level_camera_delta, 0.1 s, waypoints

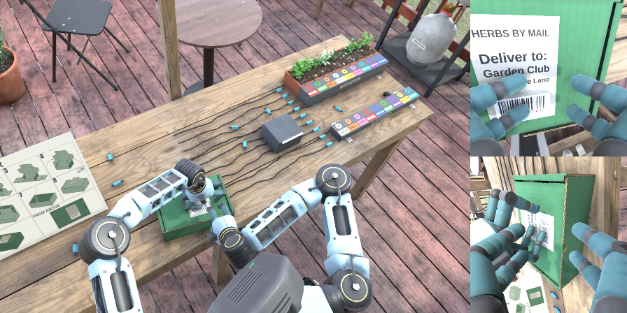R 14 1031 479, -25 67 70, 22 74 -63, 50, tips 19 -33 131, 19 33 131, -19 33 131, -19 -33 131. L -21 1089 570, 22 97 13, 92 -25 31, 39, tips 19 28 112, 19 -28 112, -19 -28 112, -19 27 112. Base. Camera 1171, 6 82 57, 100 -7 0

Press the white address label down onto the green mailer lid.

R499501501500500499501t500500500i500500500m500500500r500500500 L502517498500499499499t500500500i500500500m500483502r500499500 B500500500
